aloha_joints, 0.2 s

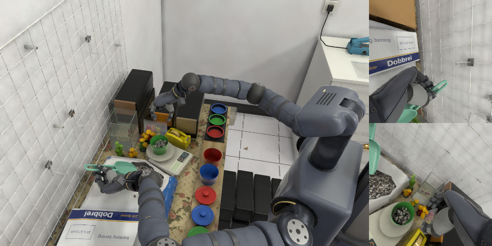R joints 82 30 -65 80 63 -72 26, 678 -113 188, 4 4 -100, 93 37 5, 44, tips 15 18 124, 24 76 125, 6 76 125, -10 40 66, -22 39 60. L joints 112 49 -124 107 -154 55 50, 694 260 220, 95 -32 2, -23 -64 73, 0, tips 15 -38 124, 20 -53 125, 4 -51 126, -13 -48 120, -27 -47 108. Torso joints 512. Base. Camera 125 691 1044, 36 -65 -67, -86 -50 3
[1.958, 0.854, -2.173, 1.866, -2.680, 0.962, 0.864, 0.00, 0.015, -0.038, 0.124, 0.020, -0.053, 0.125, 0.004, -0.051, 0.126, -0.013, -0.048, 0.120, -0.027, -0.047, 0.108, 1.430, 0.525, -1.136, 1.404, 1.104, -1.260, 0.447, 0.45, 0.015, 0.018, 0.124, 0.024, 0.076, 0.125, 0.006, 0.076, 0.125, -0.010, 0.040, 0.066, -0.022, 0.039, 0.060, 0.512, 0.000, 0.000, 0.000]

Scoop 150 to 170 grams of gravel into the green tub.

[1.920, 1.010, -2.128, 1.880, -2.692, 0.877, 0.764, 0.00, 0.019, -0.067, 0.110, 0.020, -0.036, 0.118, 0.004, -0.044, 0.122, -0.011, -0.040, 0.117, -0.027, -0.047, 0.108, 1.432, 0.525, -1.136, 1.404, 1.105, -1.262, 0.446, 0.46, 0.015, 0.017, 0.124, 0.023, 0.076, 0.125, 0.006, 0.077, 0.125, -0.010, 0.040, 0.067, -0.021, 0.039, 0.060, 0.510, 0.000, 0.000, 0.000]
